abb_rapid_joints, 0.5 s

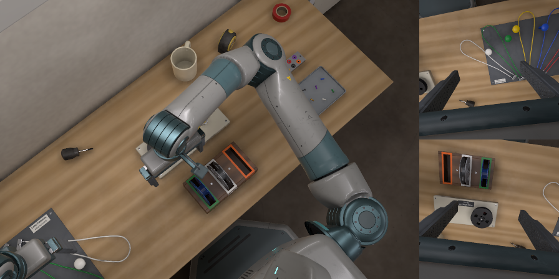R joints 96 12 -61 113 -72 115 -74, 442 -5 251, 0 0 -100, 0 100 0, 128. L joints 119 64 -79 118 121 -115 62, 425 365 308, 0 0 -100, 0 100 0, 128. Torso joints 586. Base. Camera 219 76 1265, 21 -17 -96, -63 -78 0
T_ROB_R: MoveAbsJ [95.7,12.4,-61.0,112.9,-71.8,115.1,-74.0], vmax, fine, tool0;
T_ROB_R: g_MoveTo 128.0;
T_ROB_L: MoveAbsJ [118.8,64.3,-79.1,117.8,120.6,-115.2,61.7], vmax, fine, tool0;
T_ROB_L: g_MoveTo 128.0;
Set_torso [585.8];
Set_base [0.0,0.0,0.0];

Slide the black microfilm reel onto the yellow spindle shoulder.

T_ROB_R: MoveAbsJ [95.7,14.5,-65.0,111.6,-74.2,112.2,-78.5], vmax, fine, tool0;
T_ROB_R: g_MoveTo 114.0;
T_ROB_L: MoveAbsJ [118.9,64.3,-79.1,117.7,120.6,-115.3,61.7], vmax, fine, tool0;
